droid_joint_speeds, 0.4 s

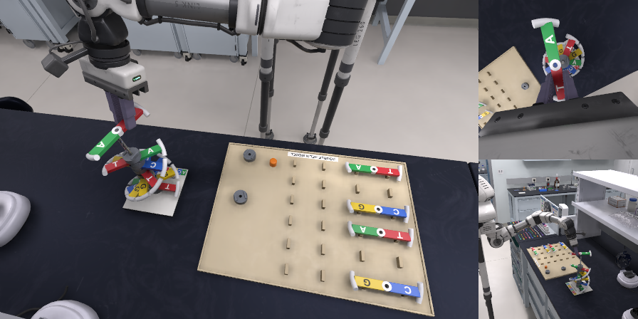R joints -4 111 83 84 86 90 -63, 715 -388 292, 29 -11 -95, -34 -94 1, 19. Torso joints 676. Base. Camera 1009 -79 668, -52 -14 -84, -17 98 -6

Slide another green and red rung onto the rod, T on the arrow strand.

[0.08, -0.01, 0.04, -0.05, 0.02, -0.01, -0.05, 0.92, 0.000, 0.000, 0.000, 0.000]
